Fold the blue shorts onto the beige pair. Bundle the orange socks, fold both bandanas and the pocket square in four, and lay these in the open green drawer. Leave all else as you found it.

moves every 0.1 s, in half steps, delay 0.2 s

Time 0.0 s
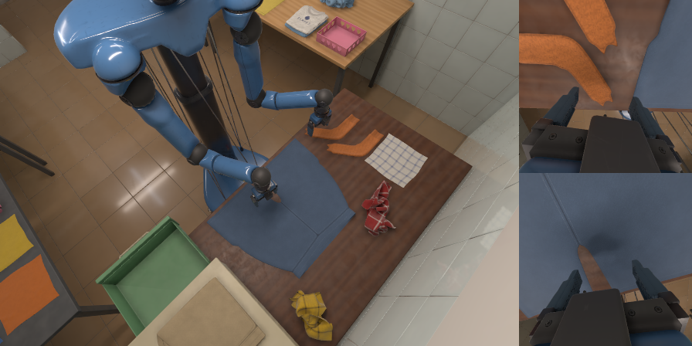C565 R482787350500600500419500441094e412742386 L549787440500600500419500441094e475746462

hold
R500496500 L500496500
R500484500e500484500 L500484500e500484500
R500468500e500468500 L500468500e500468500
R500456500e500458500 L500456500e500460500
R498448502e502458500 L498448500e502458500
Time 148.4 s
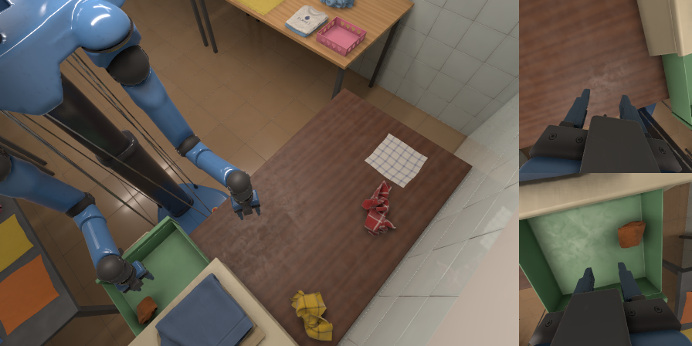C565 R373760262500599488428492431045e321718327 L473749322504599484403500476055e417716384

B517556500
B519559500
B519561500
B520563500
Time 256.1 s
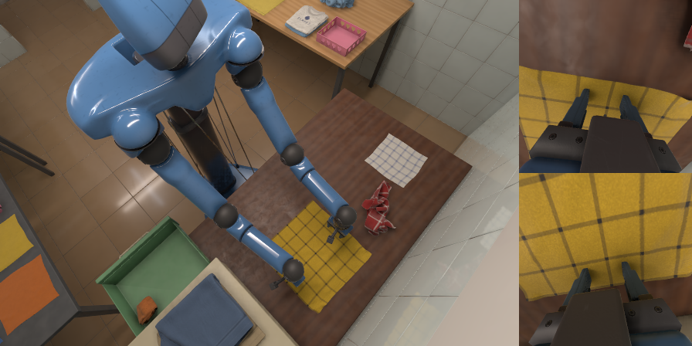C565 R508807268500600500568500426058e446745318 L560807316500600499567499426057e512741380

hold
hold
hold
hold
hold
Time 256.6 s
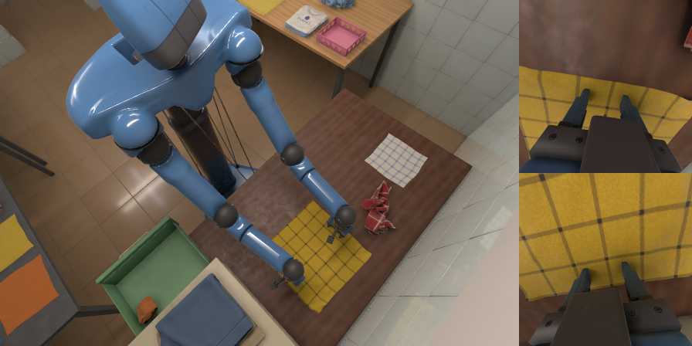C565 R508807268500600500568500426058e446744318 L560807316500600500567500426057e513741380

R500508500500500500490 L500508500500500500492
R500508500500500500490
R500508500500500500490 L500510500500500500492
hold
L500508500
hold
R500508500500500500494 L500508500500500500492
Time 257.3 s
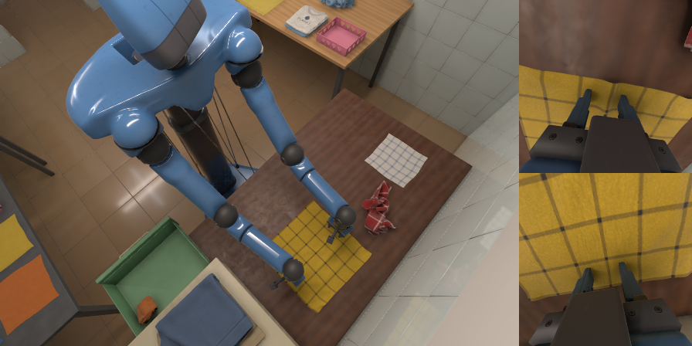C565 R508807268500600500568500426048e446744318 L560807316500600500567500426050e513741380

hold
hold
hold
R500508500500500500492 L500508500500500500493
hold
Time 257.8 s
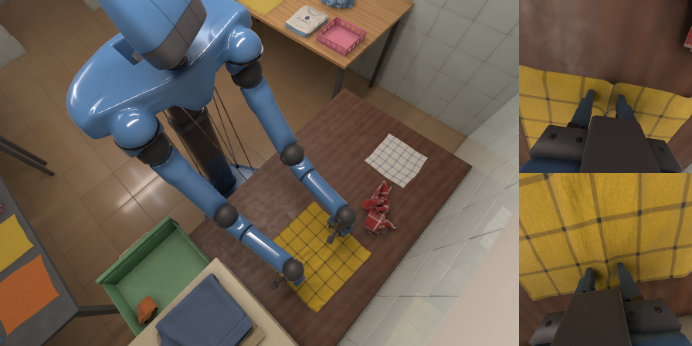C565 R508807268500600500568500426043e446744318 L560807316500600500567500426042e513741380

hold
hold
R500508500500500500493 L500510500500500500492
hold
L500508500
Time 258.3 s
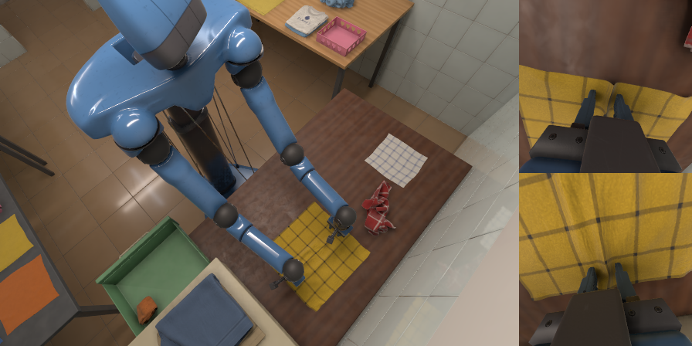C565 R508807269500600500568500426029e446744318 L560807316500600500567500426029e513741380

hold
R500508498502500500492 L502508500500500500493
hold
R500508500500500500500
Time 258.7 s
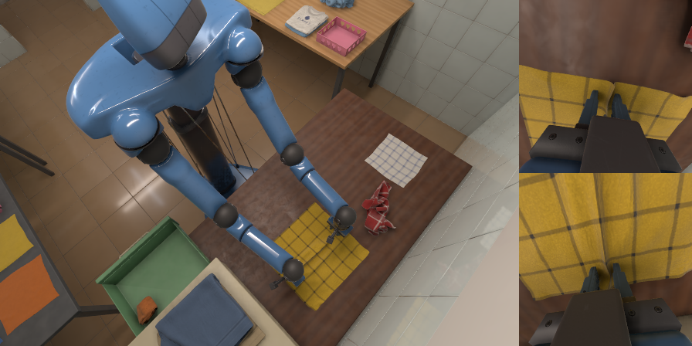C565 R508807269500600500568500426022e446744318 L560807316500600500567500426021e513741380

hold
R500510500500500500493 L500508500500500500492
hold
hold
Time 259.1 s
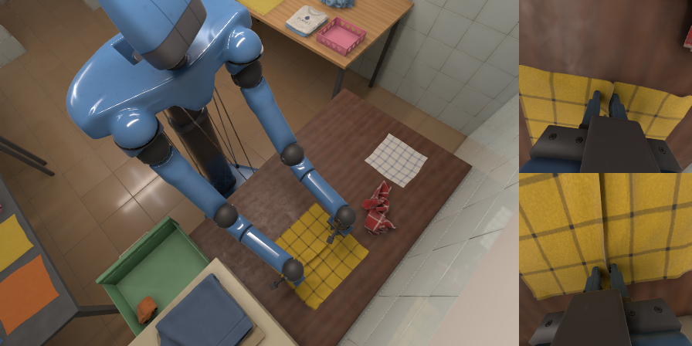C565 R508807268500600500568500426014e446744318 L560807316501600500567500426015e513741380

R500508500 L500510500
R500508500500500500494 L500510500500500500495
L500508500
R500510500
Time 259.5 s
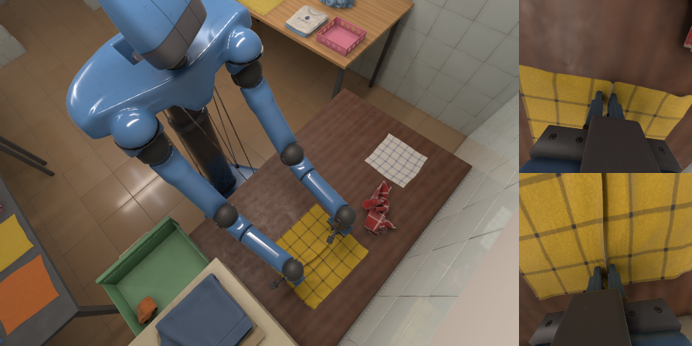C565 R508807268500600499568499427007e446745318 L560807316501600500568499426008e513741380

hold
R500508500 L500510500
L500510500500500502500
hold
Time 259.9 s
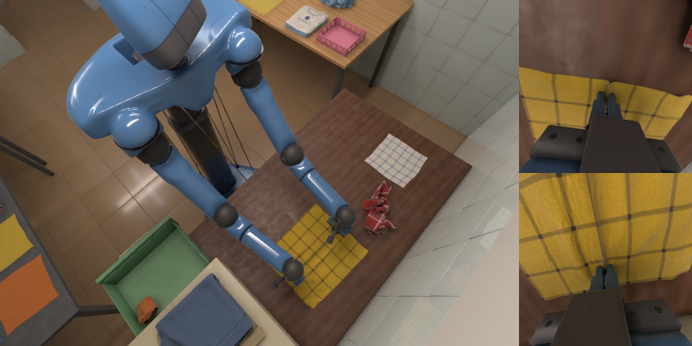C565 R508807268500600499568499426007e446745318 L560807316501600500568499426008e513741380

hold
hold
R500510500
hold
hold
R500508500
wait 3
R500510500 L500508502
hold
L500510500
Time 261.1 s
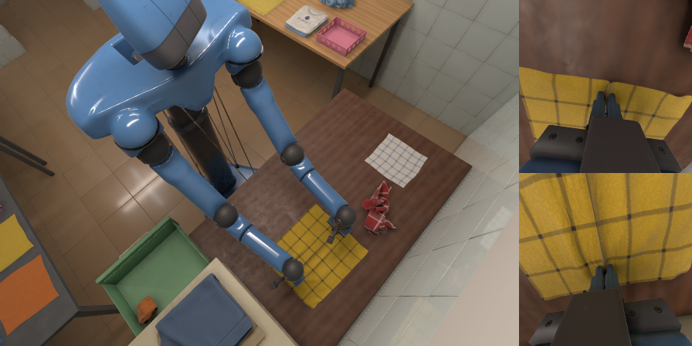C565 R508807268500600499568499426007e446745318 L560807316500600500568500426008e513741380

R500508500
hold
hold
hold
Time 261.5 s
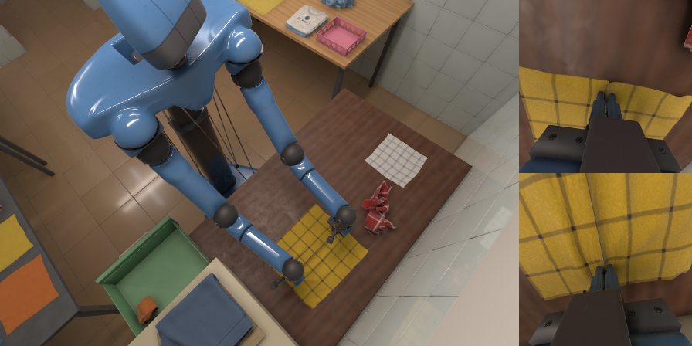C565 R508807268500600499568499426007e446745318 L560807316500600500568500426008e513741380

hold
R500510500
hold
hold
R500508500
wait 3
R500510500
hold
L500508500
R500508500
L500510500
hold
hold
R500510500
hold
hold
R500508500
hold
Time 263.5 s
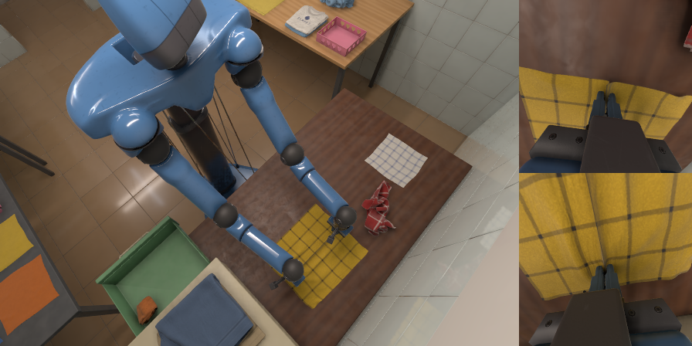C565 R508807268500600499568499426007e446744318 L560807316500600500568500426008e513741380

hold
R500510500
hold
hold
R500508500
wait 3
R500510500 L500508502
hold
L500510500
R500508500
hold
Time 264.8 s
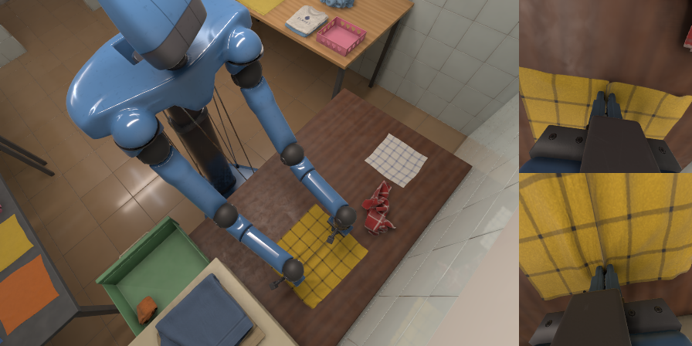C565 R508807268500600499568499426007e446744318 L560807316500600500568499426008e513741380

hold
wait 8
R500502500502500502500 L500502502
R500496498 L500496502
R500484498500500498495 L500484500498500498495
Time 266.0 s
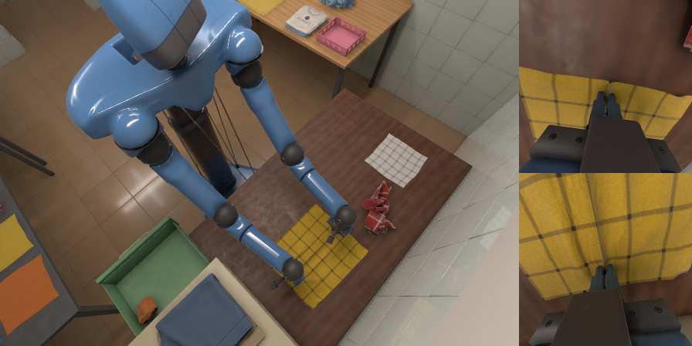C565 R508807269500600500568500426006e446744318 L560807316500600500568500426007e513741380

R500472498498500496500 L500472500496500496493
R498468500498500496500 L500468502496500496500
R500474500498500496500 L502474500
R500490500498500498500 L500490500
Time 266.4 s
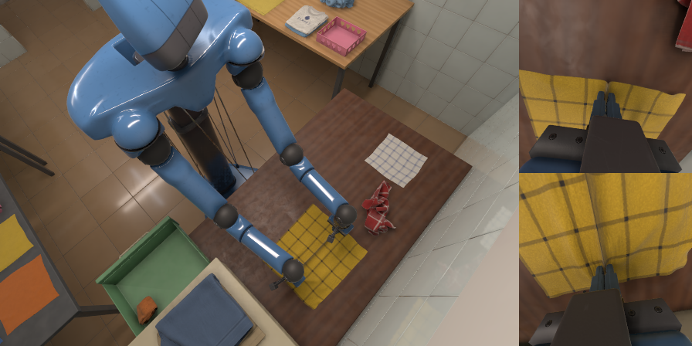C565 R508802268502600499568498427006e445745319 L560802316502600497567497426006e511743382

hold
hold
hold
hold
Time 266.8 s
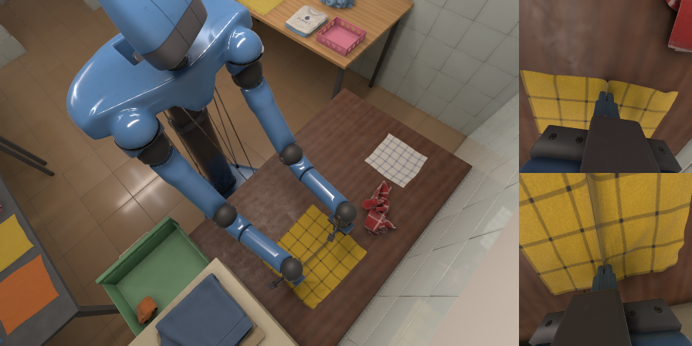C565 R508801268502600498568497427002e444746319 L560801316502600497568497426001e511743382

hold
hold
hold
hold
R500488500498500496500 L500488500498500496500
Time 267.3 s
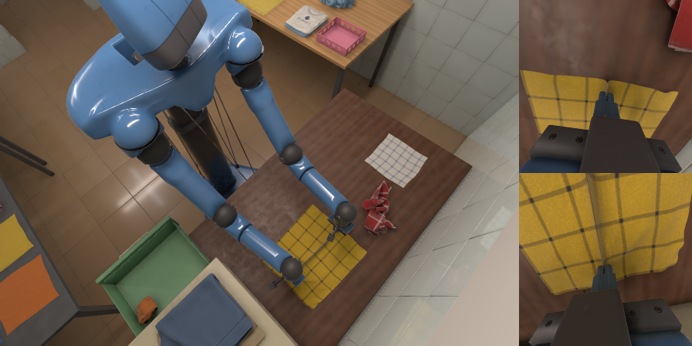C565 R508801268502600498568497427002e444746319 L560801316502600497568497426001e511743382

R500476500494500494500 L500476500494500494500
R500462500492500495500 L500462500494500494500
R500450500491500493500 L502450500493500492500
R502448498487500487500 L504448496487500487500
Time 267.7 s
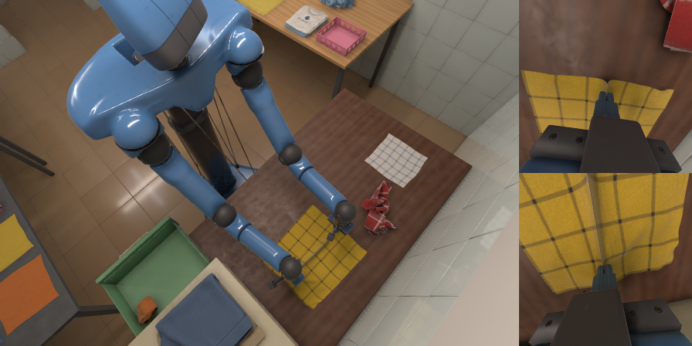C565 R508798268505600495568493427002e443748321 L560798316505600495567493426001e510746383

R504448496481500481500 L506448496481500481500
R504446496481500481500 L504446496481500479500
R502444498483500483500 L502444498483500481500
R502444498483500483500 L502444498485500483500
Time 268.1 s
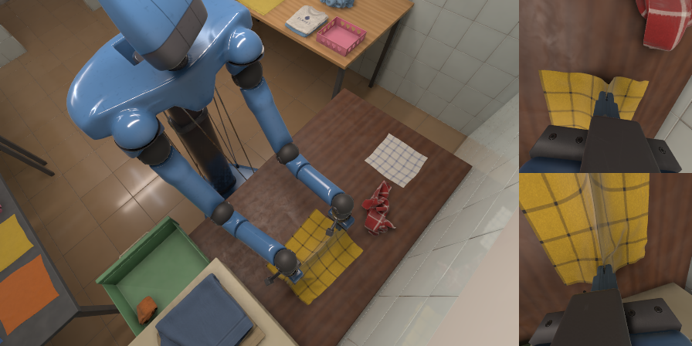C565 R509786267516597484566477428002e439752324 L562786315516597484566477428001e506751387

R502444496485500485500 L502444498485500485500
R502444496487500487500 L504444498485500487500
R502444498487502487500 L504444498487500489500
R500444498487500487500 L502444500489500489500
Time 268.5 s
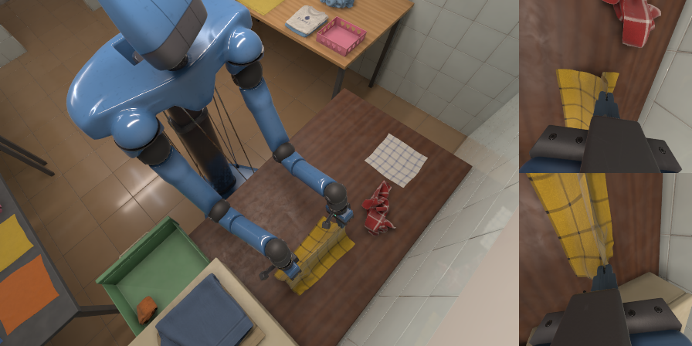C565 R509773266527592472562461432002e436755327 L562773315527592472562461432001e504753390

R500446498489500489500 L502444500489500487500
R500456498491500491500 L502456500489500489500
R502468500494500494500 L500468500494500494500
R500484500496500496500 L500484500
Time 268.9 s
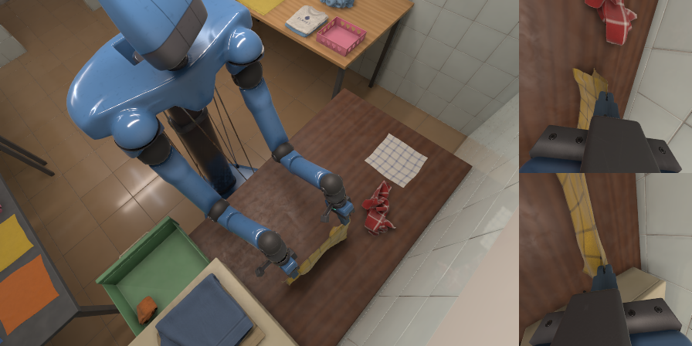C565 R510762266535586464558450436002e436755327 L562761314535586464558450436001e503754391

R500494500 L502494500498498498500
hold
hold
hold
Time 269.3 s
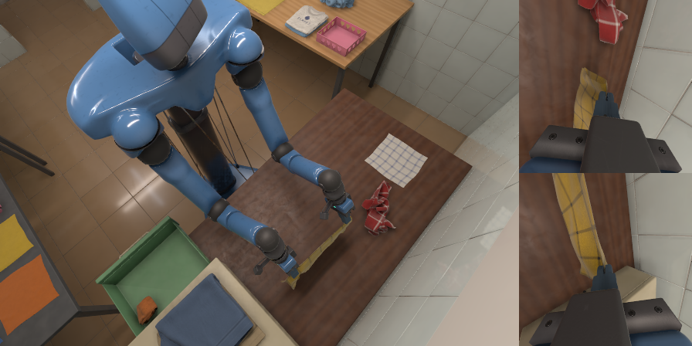C565 R510759266538585462557447437002e436755328 L563759314537585462557447437001e503754391

hold
L500500500
hold
hold
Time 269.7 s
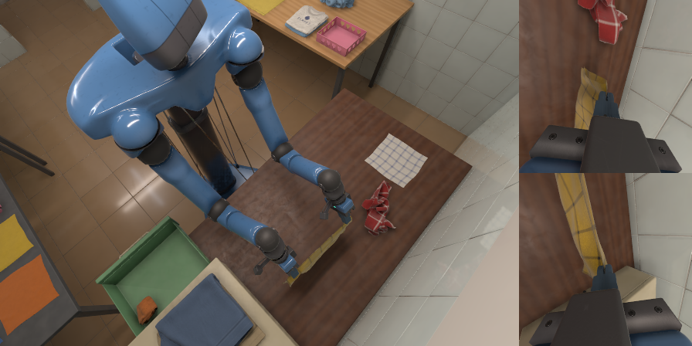C565 R510759266537585462557447437002e436755328 L562759314537585462557447438001e503754391

hold
hold
hold
hold
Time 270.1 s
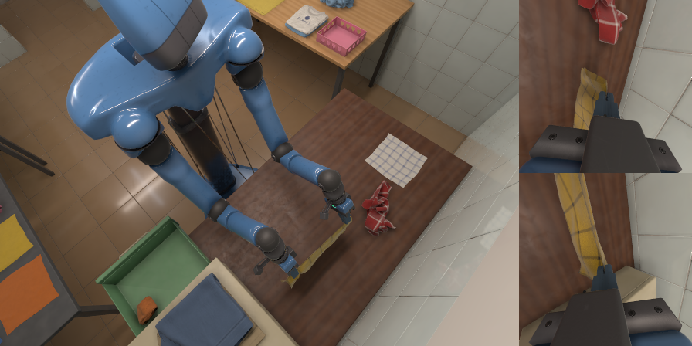C565 R510759266537585462557447437002e436755328 L563759314537585462557447437001e503754391

hold
hold
hold
hold
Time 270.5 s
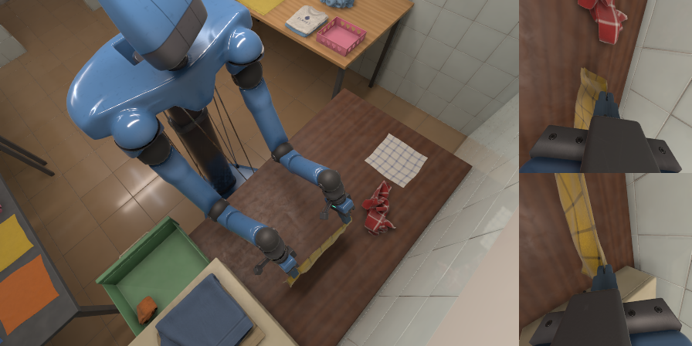C565 R510759266537585462557447437002e436755328 L563759314537585462557447437001e503754391

hold
R494504504498500500500 L492506507
R487510513496500498500 L487512513498502496500
R477518522496500496500 L479518521496502494500
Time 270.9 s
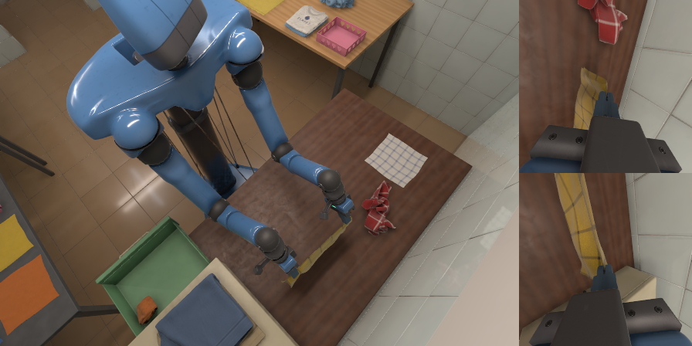C565 R509759266537585462557447437002e436756328 L562759315537585462557447438001e502754391

R472524528496500494500 L472522528496500494500
R470526530496500494500 L468526532496500496500
R470526530496500496500 L470528530496500496500
R472526528496500496500 L472528530496500496500
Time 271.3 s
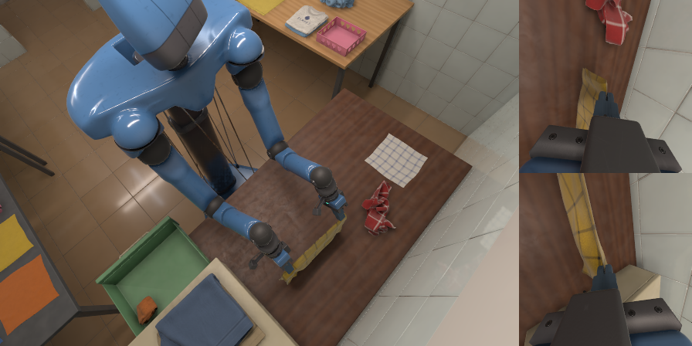C565 R504764272540582459555443439002e428762335 L557764320540582459555443439001e496761399

R472526528496500496500 L472526530496500494500
R470526530494500496500 L470524530496500494500
R468524530494500494500 L470524532494500494500
R468524530496500494500 L470524532494500494500
